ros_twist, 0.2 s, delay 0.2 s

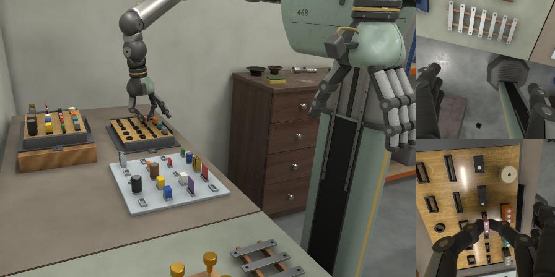R 409 -470 56, -11 1 -99, -98 15 11, 0, tips 0 -8 144, 23 77 145, 0 8 146, -23 79 145. L 399 312 273, 0 1 -100, 0 -100 -1, 126, tips 0 76 145, 23 -74 147, 0 -74 147, -23 -74 147. Base. Camera 860 598 433, -52 -77 -37, -84 55 3

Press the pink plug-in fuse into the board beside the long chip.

right_twist: {linear: {x: 0.003, y: -0.002, z: -0.009}, angular: {x: 0.02, y: 0.19, z: 0.02}}
right_gripper: {position: 0.000}
right_thumb: {thumb_x: 0.000, thumb_y: 0.000, thumb_z: 0.000}
right_index: {index_x: 0.000, index_y: 0.000, index_z: 0.000}
right_middle: {middle_x: 0.000, middle_y: 0.000, middle_z: 0.000}
right_ring: {ring_x: 0.000, ring_y: 0.000, ring_z: 0.000}
left_twist: {linear: {x: 0.000, y: 0.000, z: 0.000}, angular: {x: 0.00, y: 0.00, z: 0.00}}
left_gripper: {position: 0.126}
left_thumb: {thumb_x: 0.000, thumb_y: 0.000, thumb_z: 0.000}
left_index: {index_x: 0.000, index_y: 0.000, index_z: 0.000}
left_middle: {middle_x: 0.000, middle_y: 0.000, middle_z: 0.000}
left_ring: {ring_x: 0.000, ring_y: 0.000, ring_z: 0.000}
cmd_vel: {linear: {x: 0.000, y: 0.000}, angular: {z: 0.00}}
